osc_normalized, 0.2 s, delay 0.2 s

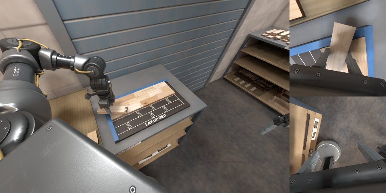R 506 -330 231, 0 0 -100, 0 -100 0, 110. L 373 418 78, 0 0 -100, 89 47 0, 47. Base. Head 29 49. Camera 119 38 647, 58 32 -75, 48 -88 0

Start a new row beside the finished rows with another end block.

[0.000, 0.000, 0.000, 0.000, 0.000, 0.000, -1.00, 0.014, -0.207, -0.002, 0.003, -0.006, 0.227, 0.40, 0.000, 0.000, 0.000, 0.000, 0.000]
